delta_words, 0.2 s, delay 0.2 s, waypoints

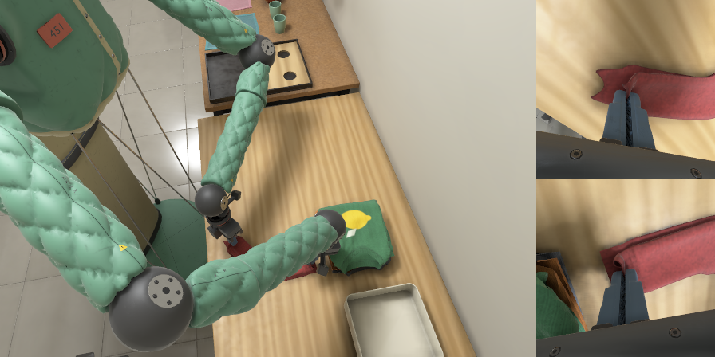R 59 1036 397, -18 98 -3, -96 -19 -19, 3. L -178 1036 466, 14 98 -12, 71 -18 -68, 3. Base. Camera 1073, -5 83 56, 100 6 0

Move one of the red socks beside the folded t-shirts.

R right 1 down 13 away 1 tipleft 1 open 2 L left 1 down 12 away 2 tipnear 1 tipright 1 open 1 B500500499
